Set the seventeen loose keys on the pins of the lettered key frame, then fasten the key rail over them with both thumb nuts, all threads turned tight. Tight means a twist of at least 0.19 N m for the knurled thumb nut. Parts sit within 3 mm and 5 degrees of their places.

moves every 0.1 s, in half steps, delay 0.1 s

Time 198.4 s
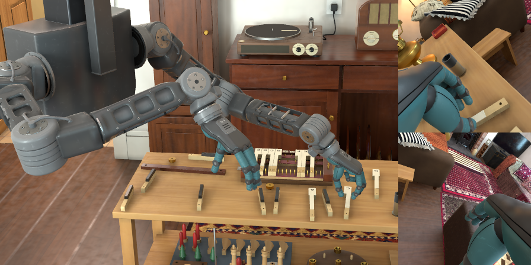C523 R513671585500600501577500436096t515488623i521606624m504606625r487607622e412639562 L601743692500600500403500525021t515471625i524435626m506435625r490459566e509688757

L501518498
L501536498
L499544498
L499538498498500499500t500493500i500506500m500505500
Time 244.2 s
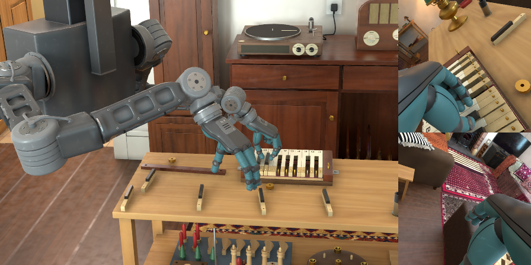C523 R513671585500600501577500436096t515488623i521606624m504606625r487607622e412639562 L546738754503600503401502516015t514469624i524438625m507438625r490458556e434689782

L485474403498490501500r500501507e517520482
L483488394498490501500r500501506e522524479
R499500502 L483496394499488502500r500501505e526528472
L484500390497488503500i500499501r500500503e534532468
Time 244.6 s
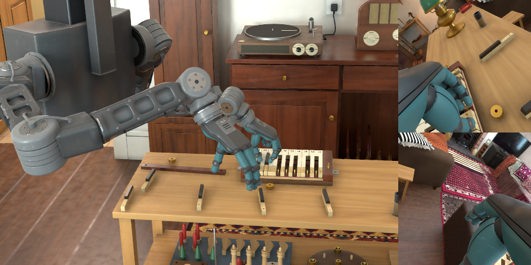C523 R513671585500600501577500436096t515488623i521606624m504606625r487607622e412639562 L543733734502600502400502509018t514470624i524437625m507436626r490460564e436694778

L484502390498488501500e534534459
L485506394498490501500e535534456
L485520403498492501500e536526466
L487538418499494502500e529520470
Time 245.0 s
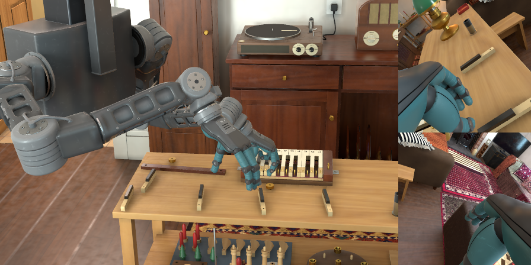C523 R513670585500600501577500436096t515488623i521606624m504606625r487607622e412639562 L539735709501600500400501500019t514470624i524436626m507436626r490460566e445702768

L491544450
L496540478
L497524495
L500508500
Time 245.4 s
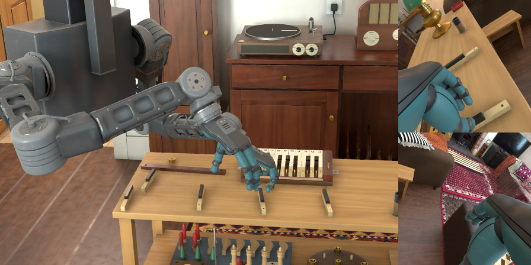C523 R513671585500600501577500436096t515488623i521606624m504606625r487607622e412639562 L538743703500600501400500499019t514470624i524436626m507436626r490460566e446704764

hold
hold
L500516500498500499500
L500530500
L498536499
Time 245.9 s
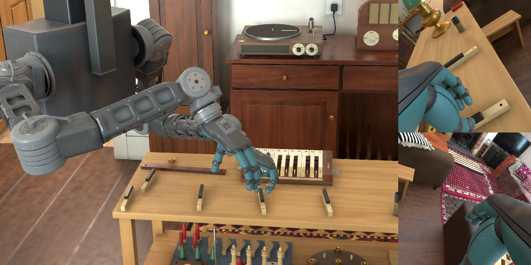C523 R513671585500600501577500436096t515488623i521606624m504606625r487607622e411639562 L538744702500600500400500499019t514470624i524436626m507436626r490460566e446704764

L500530500t501496501i500507500m500506500
L500520500
L500510500t500496500i500507499
Lt500494499i500507499m500506499
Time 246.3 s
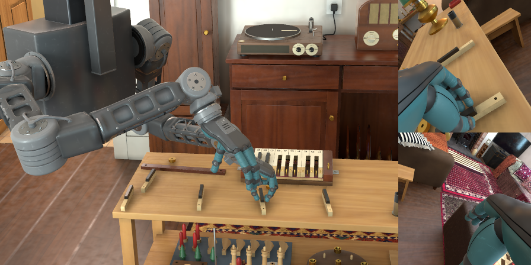C523 R513671585500600501577500436096t515488623i521606624m504606625r487607622e411639562 L538750702500600500400500499012t515467625i524440626m507440626r490460566e445704763

Lt500499500i500504500m500506500
Li500501500m500501500
Lt501494498i499502499m499501499
Lt501488496i499504498m499502497r500500497
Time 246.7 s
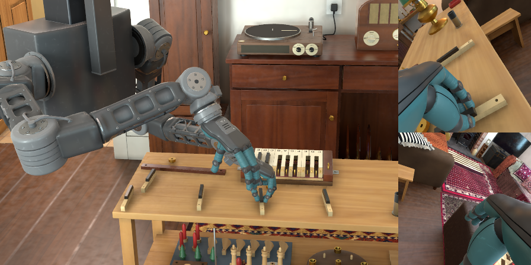C523 R513670585500600501577500436096t515488623i521606624m504606625r487607622e411639562 L538750702500600500400500499008t515467625i524444626m507443626r490460566e445704763

Lt501486495i499505497m499505497
L499498502t501488496i499506497r500500497
L499480502i498507498m500506498r500500497
L501460502i498507498
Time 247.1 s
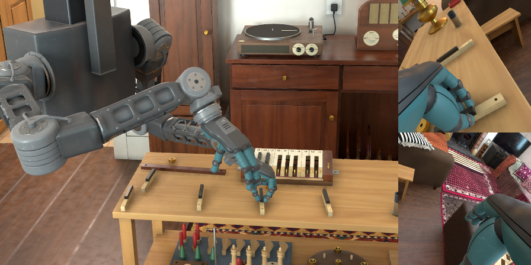C523 R513671585500600501577500436096t515488623i521606624m504606625r487607622e411639562 L538750702500600500400500499007t515465624i524443625m506442625r490460563e445704763

L505434512500502500500r500500497
L511420528500504500500e520492526
L520428555502506499500r500499497e519482544
L528452580504508499500e514472556
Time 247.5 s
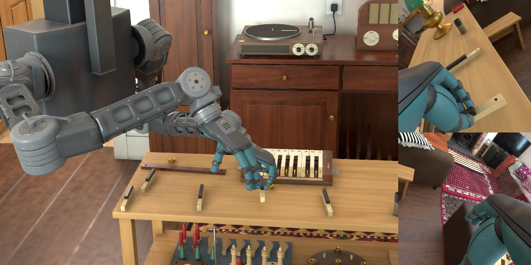C523 R513671585500600501577500436096t515488623i521606624m504606625r487607622e411639562 L539738705500600499400500500006t515465624i524444626m506443625r490459560e446703766

L532476596506510500500
L535492601506512500500r500499498
L535500601504512499500
L537500601505510497500
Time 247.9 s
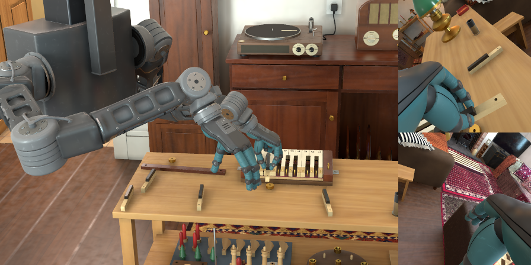C523 R513671585500600501577500436096t515488623i521606624m504606625r487607622e411639562 L545732723501600503400501507006t515465624i524444626m506443625r490458558e448696778

L536500603505510497500
L533500600505510497500
L529504584505508497500
L524508564
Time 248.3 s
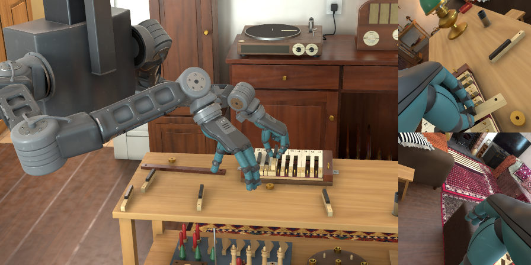C523 R513670585500600501577500436096t515488623i521606624m504606625r487607622e411639562 L553732745503600506401502515006t515465624i524444626m506443625r490458556e447687788

L515518537e505484514
L506526516e501494504
L499522504e498500499
Le499502498
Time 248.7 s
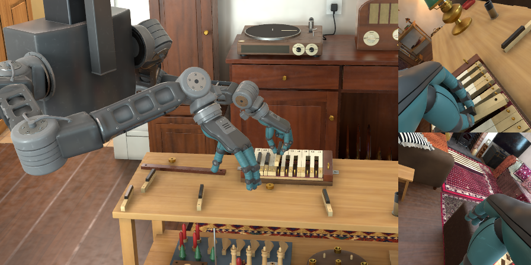C523 R513670585500600501577500436096t515488623i521606624m504606625r487607622e411639562 L556735754504600507401502517006t515465624i524444626m506443625r490458556e448684792

L500500500500502500500
hold
hold
L501502498500496500500
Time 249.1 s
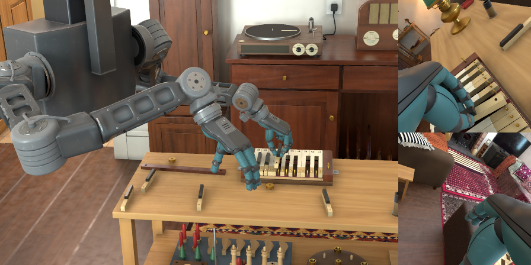C523 R513671585500600501577500436096t515488623i521606624m504606625r487607622e411639562 L556736754504600507402502517006t515465624i524444626m506443625r490458556e447684792

L503506497500492500500
L505506497499490498500
L504506499499492498500
hold
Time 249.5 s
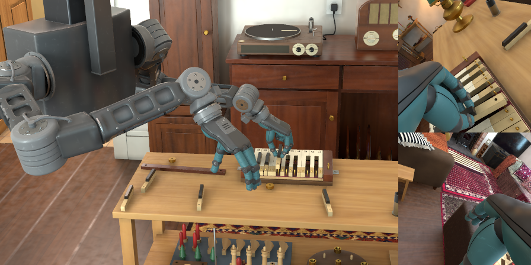C523 R513671585500600501577500436096t515488623i521606624m504606625r487607622e411639562 L557737754504600507401503513006t515465624i524444626m506443625r490458556e447686790

hold
hold
L499502498498500499500
L498506499
L498508499498500499500
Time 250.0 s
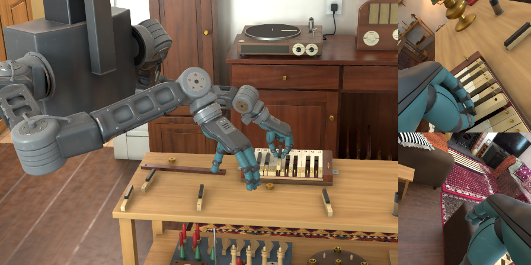C523 R513671585500600501577500436096t515488623i521606624m504606625r487607622e411639562 L557737753504600506401504511006t515465624i524444626m506443625r490458556e447687789

L500508500
L501510498
L501512498
hold
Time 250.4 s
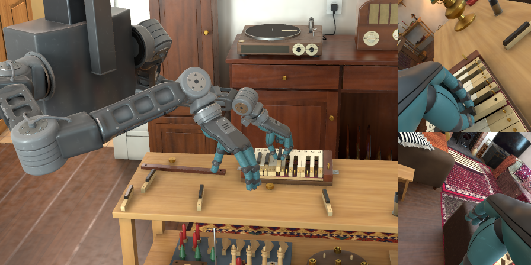C523 R513671585500600501577500436096t515488623i521606624m504606625r487607622e411639562 L556739753505600505401504511006t515465624i524444626m506443625r490458556e446687788

hold
hold
L500504500498498499500
L499508502496498501500
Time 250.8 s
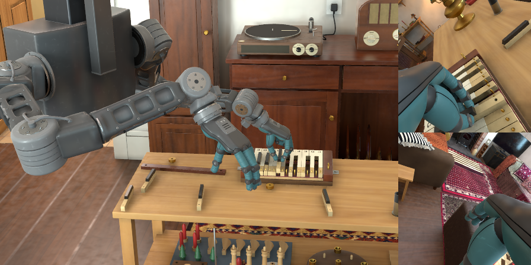C523 R513671585500600501577500436096t515488623i521606624m504606625r487607622e411639562 L557740753505600505401504511006t515465624i524444626m506443625r490458556e446687788

L499512502496498501500
L499514502496500501500
L499512502496500501500
L499508502496500501500t501492498i499505499m500505498r500499500
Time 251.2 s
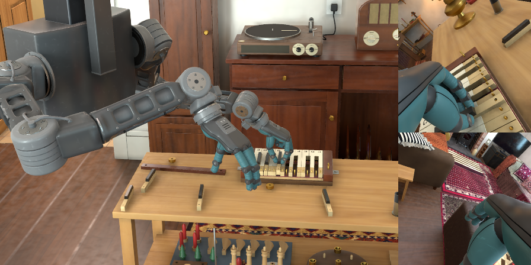C523 R513671585500600501577500436096t515488623i521606624m504606625r487607622e411639562 L556743753504600502401504510006t514465624i524444626m506443626r490458556e446688788

Lt500497499i500502499m500502499r500499500
Lt500501500i500499500m500499500r500501500
Lt500503500i500497500m500497500r500501500
Lt500504500i500496500m500496500
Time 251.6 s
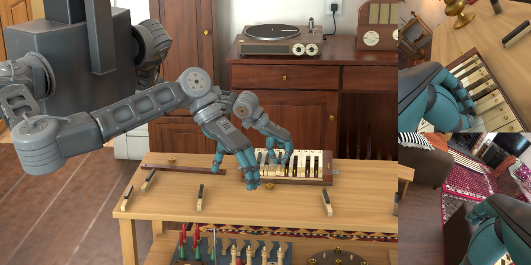C523 R513671585500600501577500436096t515488623i521606624m504606625r487607622e411639562 L557743753504600500401504510008t514466624i524443626m507442626r490458556e446688788

hold
Li500498500
Lt500504501
Lt500504501
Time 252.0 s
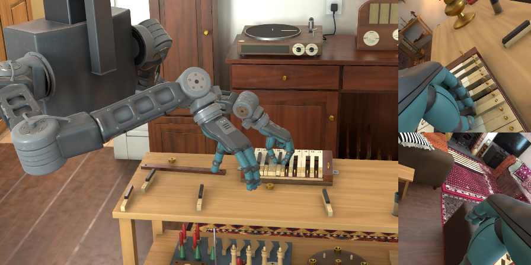C523 R513671585500600501577500436096t515488623i521606624m504606625r487607622e411639562 L557743753504600500401504510013t514467624i524439626m507438626r490458556e446688788

Lt500505501
hold
Lt500505501
Lt500505501
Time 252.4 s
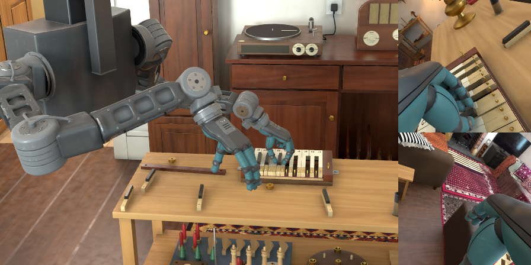C523 R513670585500600501577500436096t515488623i521606624m504606625r487607622e411639562 L557743753504600500401504510014t515468624i524439626m507438626r490458556e446688788

Lt500505501
Lt500505501
L498488499t500505501
L499468496t500507501i500496500m500497500r500500501
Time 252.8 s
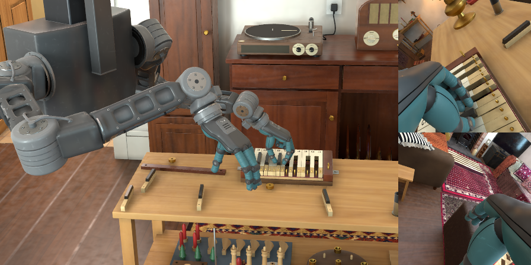C523 R513670585500600501577500436096t515488623i521606624m504606625r487607622e411639562 L557743753504600500401504510016t515470624i524439626m507438626r490458556e446688788

L516454473t500501501i500497500m500498500r500501505
L532454442500498500500t500498500r500502506
L547468417499496502500t501496500r500502506
L552484408499494502500r500501505
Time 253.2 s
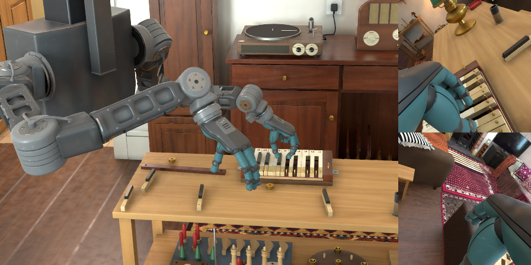C523 R513671585500600501577500436096t515488623i521606624m504606625r487607622e411639562 L561734746504600500400504509021t515473625i524436626m507436626r490460561e451689787

L554496407
L555498405499496502500
L555498405499496502500r500499501
L555498405499494502500e585520438
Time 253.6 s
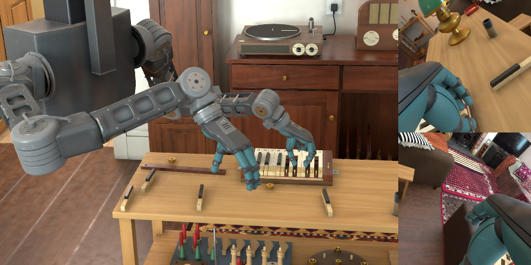C523 R513671585500600501577500436096t515488623i521606624m504606625r487607622e412639562 L572733726502600500400502505019t515471625i524436626m507436626r490460565e468696778

L555500405r500500501
L554504407499496502500
L548520414499496502500
L541538426
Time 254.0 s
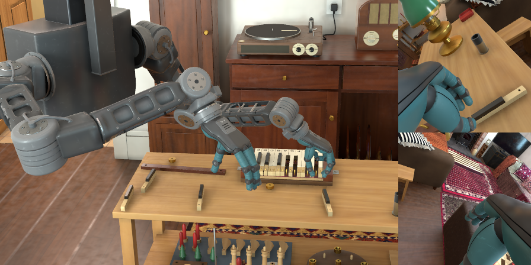C523 R513671585500600501577500436096t515488623i521606624m504606625r487607622e412639562 L583734706500600500400500502019t515471625i524436626m507436626r490460566e485700763

L525544453
L510540478
L501526496
hold
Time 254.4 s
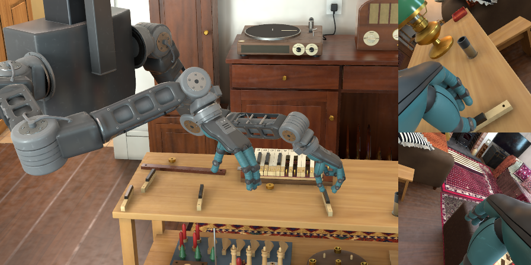C523 R513670585500600501577500436096t515488623i521606624m504606625r487607622e412639562 L587742698500600500400500501019t515471625i524436626m507436626r490460566e490701753

hold
hold
L499516498500498500500
L497532497
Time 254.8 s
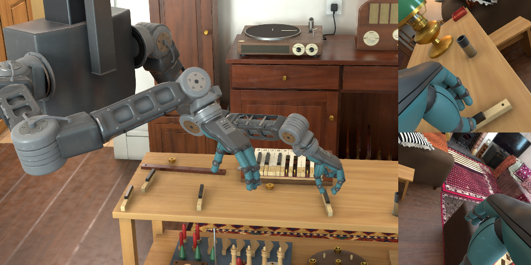C523 R513671585500600501577500436096t515488623i521606624m504606625r487607622e412639562 L587743698500600500400500501019t515471625i524436626m507436626r490460566e490702753

L497538497
L500530500t500494500i500506500m500506500
L502520501
L500510500t500494500i500506500m500506500
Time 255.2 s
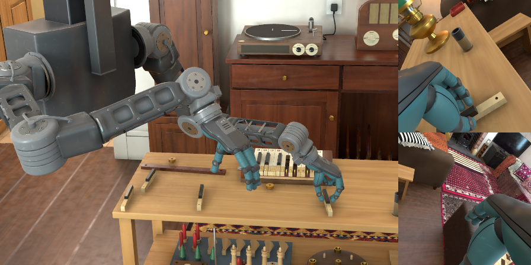C523 R513671585500600501577500436096t515488623i521606624m504606625r487607622e411639562 L587750697500600500400500500014t515468625i524439626m507439626r490460566e489703752

Lt500494499i500507499m500506499
Lt500497499i500502499m499502499
Lt500493497i499503498m499503498r500500499
Lt501488496i498504498m499504497r500500497
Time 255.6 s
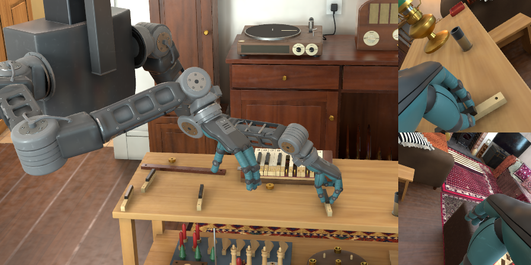C523 R513671585500600501577500436096t515488623i521606624m504606625r487607622e411639562 L587750697500600500400500500008t515466625i524443626m506442626r490460566e489703751

L500502500t501486495i499506498m500506497
Lt501488496i499506498r500500497
L500496500r500500497
L500478500
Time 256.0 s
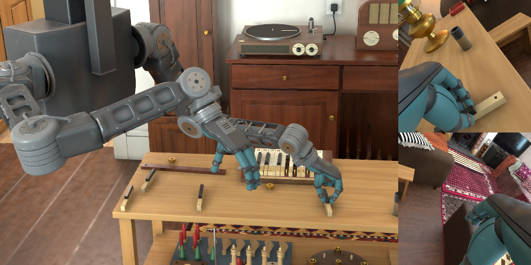C523 R513671585500600501577500436096t515488623i521606624m504606625r487607622e411639562 L587751697500600500400500500007t515464624i524443625m507442625r490460563e489703751

L499456502r500500497
L496428515501502498500
L487414534r500499497e501484544
L471430563502504499500e484482566
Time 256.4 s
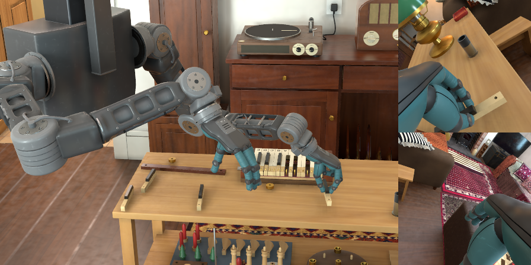C523 R513670585500600501577500436096t515488623i521606624m504606625r487607622e411639562 L586740699501600500400501501007t515464624i524443625m507442625r490460560e489702753

L460456587504508499500e462482579
L452482601504510501500r500499498
L453494605504510499500
L453500605504510499500
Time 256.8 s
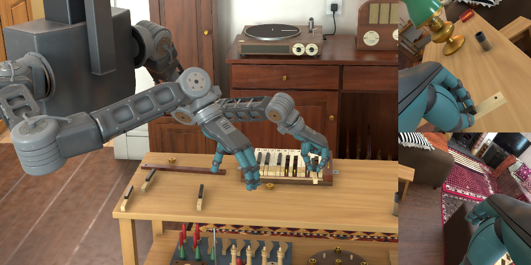C523 R513671585500600501577500436096t515488623i521606624m504606625r487607622e411639562 L578732717502600502400501506007t515464624i524443625m507442625r490459557e482698769

L453500605504510499500r500499499
L453500605504508499500
L453502603504508499500
L459504590504506499500
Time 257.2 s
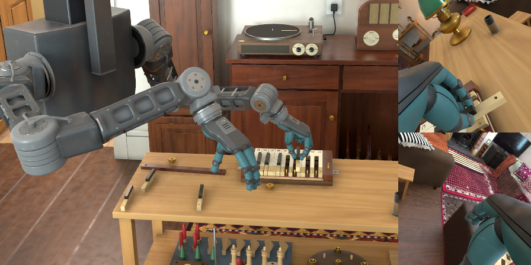C523 R513671585500600501577500436096t515488623i521606624m504606625r487607622e411639562 L569731739503600505401503513007t515464624i524443625m507442625r490457556e466692783

L468508574502504499500
L480518542
L491526518
L499520504502500501500
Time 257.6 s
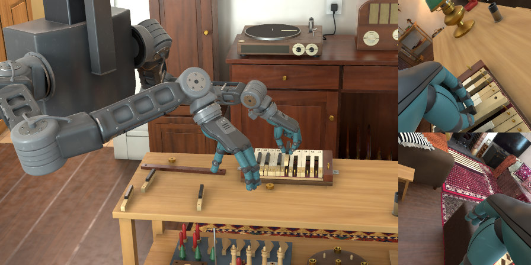C523 R513671585500600501577500436096t515488623i521606624m504606625r487607622e411639562 L563734752504600506401503516007t515464624i524443625m507442625r490457556e454687790

hold
hold
hold
L501506498496498501500
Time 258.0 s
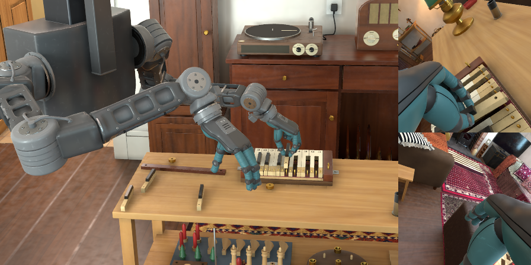C523 R513671585500600501577500436096t515488623i521606624m504606625r487607622e412639562 L563736753504600507401503516007t515464624i524443625m507442625r490457556e453687789

L502512499493496502500
L502512501
L502506501
L500504500
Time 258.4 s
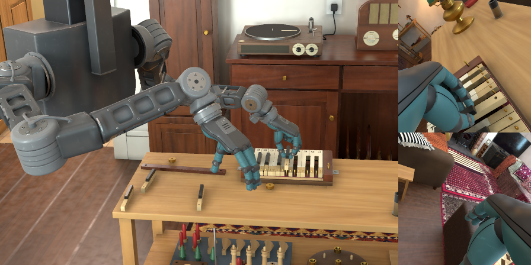C523 R513671585500600501577500436096t515488623i521606624m504606625r487607622e412639562 L563738753503600504401502514007t515464624i524443625m507442625r490457556e454688788

L500506500
L500508500
L500508500
L500508500
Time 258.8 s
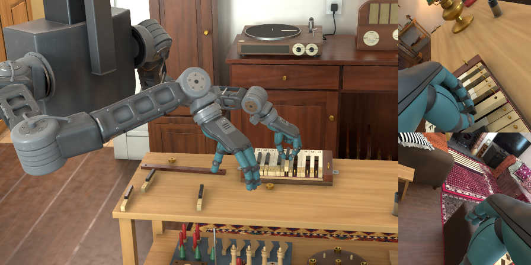C523 R513671585500600501577500436096t515488623i521606624m504606625r487607622e412639562 L563739753503600504401502514007t515464624i524443625m507442625r490457556e454688788

L500510500
L501508498
hold
hold
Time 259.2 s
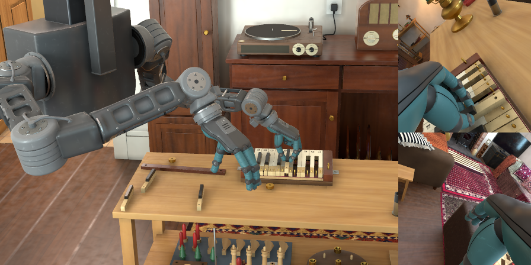C523 R513671585500600501577500436096t515488623i521606624m504606625r487607622e412639562 L563741752503600504401502514007t515464624i524443625m507442625r490457556e454689788

Lt502488497i499506498
hold
L499504502498498501500
L499506502496496501500
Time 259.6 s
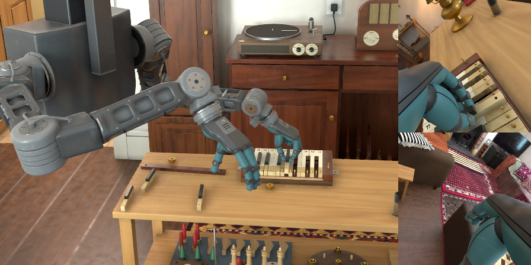C523 R513671585500600501577500436096t515488623i521606624m504606625r487607622e412639562 L563741752503600504401502514007t515464625i524443625m507442625r490457556e454689788

L499508502496498501500
L499508502496500501500t502491497i499505498m499505498
Lt501497499i500502499m500502499
Lt500501500i500499500m500499500
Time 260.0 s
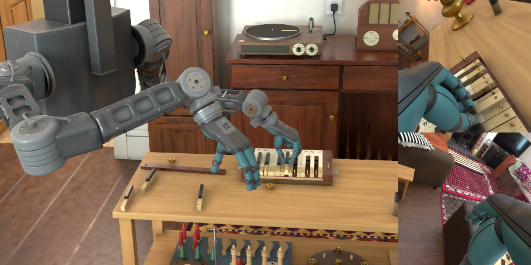C523 R513671585500600501577500436096t515488623i521606624m504606625r487607622e411639562 L563742753502600501401502513007t515465625i524443625m506442625r490457556e453689787

Lt500503500i500497500m500497500
Lt500504500i500495500m500495500
hold
Li500498500m500498500
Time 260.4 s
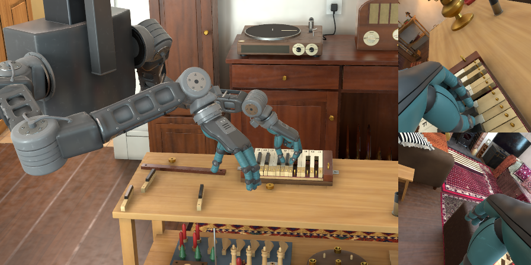C523 R513671585500600501577500436096t515488623i521606624m504606625r487607622e411639562 L563742753502600501401502513014t515468625i524439625m507439625r490457556e453689787

hold
Lt500502500
hold
Lt500503500
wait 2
R500496500 L498498499t500503501e499494504
R500486500e500486500 L498488499e499482504
R500472500e500470500 L498472499e499470502
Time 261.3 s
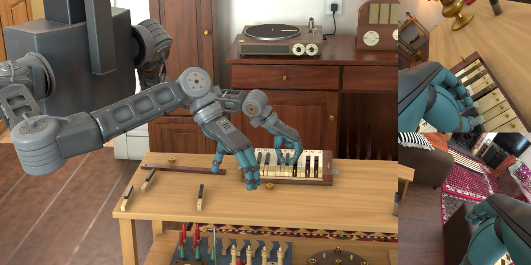C523 R513670585500600501577500436096t515488623i521606624m504606625r487607622e412639562 L563742753502600501401502513016t515469624i524438625m507437625r490457556e453689788

R500458500e500460500 L500458500e500460500
R500448500e500452500 L500446500t500499500r500501503e499454502
R500446500e502452501 L502446501r500501505e499454502
R500454500e500454500 L500454500r500501506e500456500
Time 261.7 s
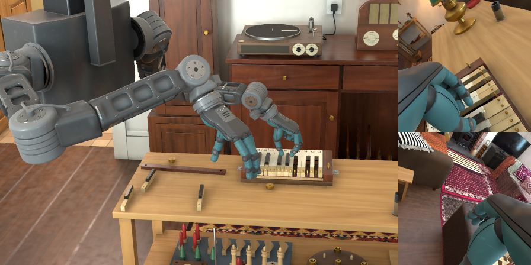C523 R513662585500600501577500436096t515488623i521606624m504606625r487607622e412631562 L563734753502600501401502513018t515471625i524438625m507437625r490458556e453681788

R500456500e500456500 L500456500t500499499r500501506e500456500
R500456500e500456500 L500456500r500501505e500456500
R500456500e500456500 L499456502t500499500r500501504e500456500
R500458500e500458500 L500458500e500456500
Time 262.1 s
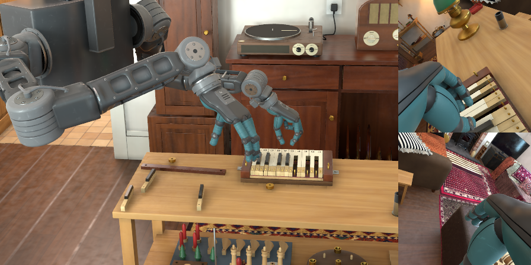C523 R513652585500600501577500436096t515488623i521606624m504606625r487607622e412622562 L563724752502600501401502513016t515469624i524438625m507437625r490459564e453672788

R500458500e500458500 L500458500e500456500
R500458500e500458500 L500458500e500456500
R500464500e498460499 L500464500e499458498
R500476500e498470499 L500478500e499468498
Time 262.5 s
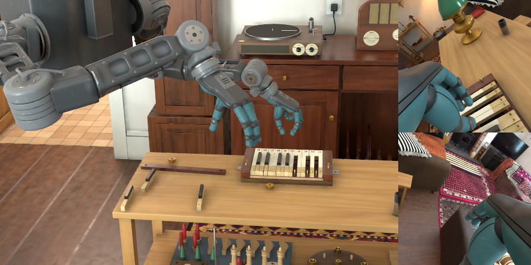C523 R513643585500600501577500436096t515488623i521606624m504606625r487607622e412613562 L563715753502600501401502513016t515469625i524438625m507437625r490460566e453663788

Le499486498
hold
hold
hold
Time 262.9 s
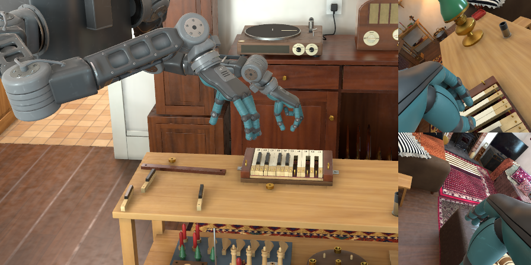C523 R513641585500600501577500436096t515488623i521606624m504606625r487607622e412609562 L563712753502600501401502513016t515469625i524438625m507437625r490460566e453659788

hold
L499498502 B498499502
B490495511
L499500502 B479488525
B466480539
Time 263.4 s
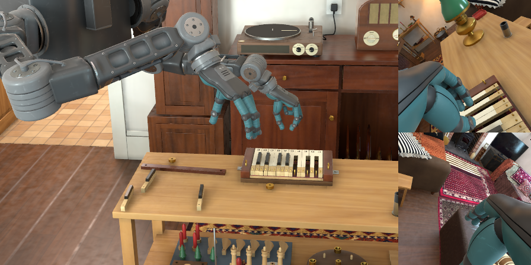C523 R513640586501600501578500437096t515488623i521606624m504606625r487607622e411609563 L561712754502600501401502512016t515469625i524438625m507437625r490460566e451659789

B455475551
B447474559
R497502503 B443474563
B443477562
